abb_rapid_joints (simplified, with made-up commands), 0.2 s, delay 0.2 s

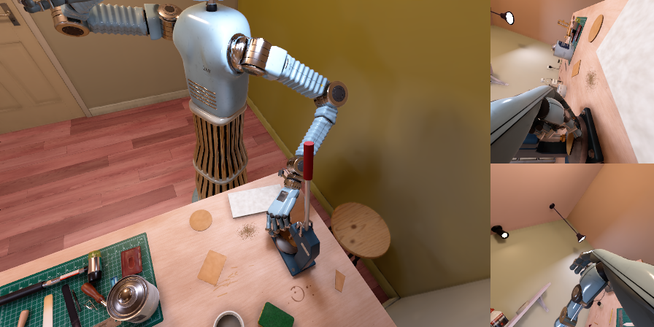R joints 85 50 -26 137 -141 84 -37, 418 48 703, 21 97 -9, 97 -19 17, 108, tips 16 23 126, 25 155 127, 7 155 127, -11 156 122, -28 156 103. L joints -48 54 9 109 -6 -14 26, 258 535 45, 7 55 -83, -99 13 0, 10, tips 18 -63 127, 16 -112 126, 7 -69 80, -10 -65 58, -22 -63 51. Torso joints 569. Camera 619 589 837, -52 -34 -79, -61 79 6
T_ROB_R: MoveAbsJ [84.8,49.7,-25.9,136.6,-141.1,84.0,-36.5], v10, fine, tool0;
T_ROB_R: g_MoveTo 108.0;
T_ROB_R: Set_thumb [16.1,22.8,126.3];
T_ROB_R: Set_index [24.9,155.3,127.3];
T_ROB_R: Set_middle [6.5,155.1,127.3];
T_ROB_R: Set_ring [-11.4,155.8,122.5];
T_ROB_R: Set_little [-28.0,155.9,103.0];
T_ROB_L: MoveAbsJ [-47.6,53.8,9.1,108.8,-6.0,-13.7,26.4], v10, fine, tool0;
T_ROB_L: g_MoveTo 10.4;
T_ROB_L: Set_thumb [18.3,-63.2,127.0];
T_ROB_L: Set_index [15.6,-111.6,126.5];
T_ROB_L: Set_middle [6.8,-68.7,79.8];
T_ROB_L: Set_ring [-9.9,-64.9,57.6];
T_ROB_L: Set_little [-21.7,-62.5,50.7];
Set_torso [569.1];

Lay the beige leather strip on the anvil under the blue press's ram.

T_ROB_R: MoveAbsJ [84.9,49.6,-25.9,136.6,-141.1,84.0,-36.5], v10, fine, tool0;
T_ROB_L: MoveAbsJ [-47.3,53.9,8.7,108.5,-5.9,-13.9,26.4], v20, fine, tool0;
T_ROB_L: g_MoveTo 18.6;
T_ROB_L: Set_thumb [16.0,-58.6,127.7];
T_ROB_L: Set_index [16.5,-122.4,127.6];
T_ROB_L: Set_middle [6.7,-68.6,80.8];
T_ROB_L: Set_ring [-9.8,-63.0,68.0];
T_ROB_L: Set_little [-20.5,-61.3,58.7];
